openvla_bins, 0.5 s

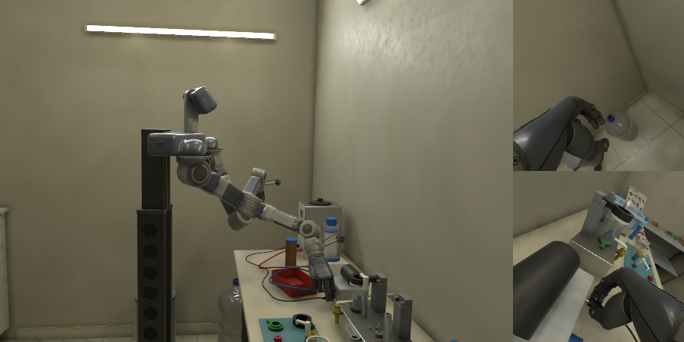R 249 435 1451, 13 98 12, 9 11 -99, 10, tips 15 32 124, 24 56 125, 8 57 124, -10 43 56, -22 42 51. L 20 216 2249, -2 100 10, 2 10 -100, 24, tips 15 -27 125, 24 -66 125, 6 -66 125, -10 -40 66, -21 -39 59. Base. Camera 622, 2 -99 -10

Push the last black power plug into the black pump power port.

132 123 130 128 133 129 0 128 128 128 128 128 128 128 128 128 128 128 128 128 128 128 128 128 128 128 128 128 63 128 128 128 128 128 128 128 128 128 128 128 128 128 128 128 128 128 128
